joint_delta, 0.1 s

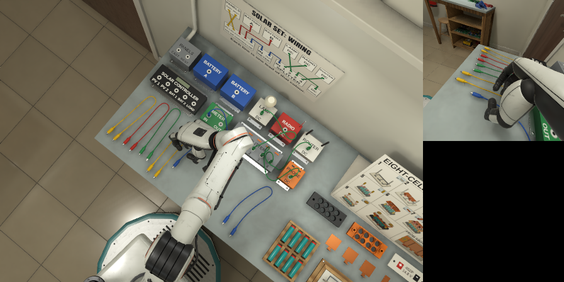R joints -16 34 90 15 89 -117, 502 281 39, -38 -4 -93, -10 100 -1, 10, tips 24 44 154, 25 89 157, 9 62 105, -14 57 94, -31 55 85. Torso joints 431. Base. Camera 441 90 1404, 12 11 -99, 72 -70 1

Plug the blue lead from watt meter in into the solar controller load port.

R497479542514477496501t499500500i500499500m500500500r500500500l501501500 B500500500
